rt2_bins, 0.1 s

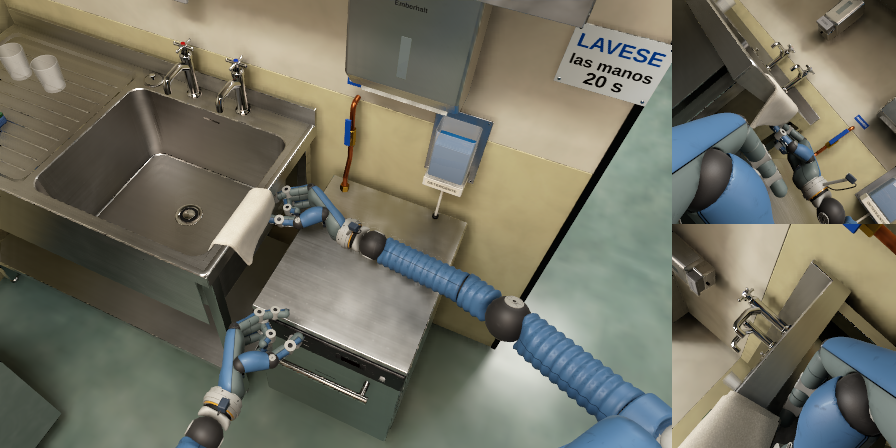R 1008 234 91, 25 96 -10, 96 -24 11, 13, tips 26 47 198, 29 102 200, 11 70 119, -19 64 107. L 635 302 94, 17 -98 -9, -98 -17 0, 28, tips 26 -37 198, 27 -113 200, 11 -70 120, -18 -65 107. Camera 28 428 1335, 56 -23 -80, -35 -94 2

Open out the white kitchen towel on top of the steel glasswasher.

0 127 128 130 128 128 128 233 128 128 128 128 128 128 128 128 128 128 128 128 128 128 128 128 128 128 208 128 128 128 128 128 128 128 128 128 128 128 128
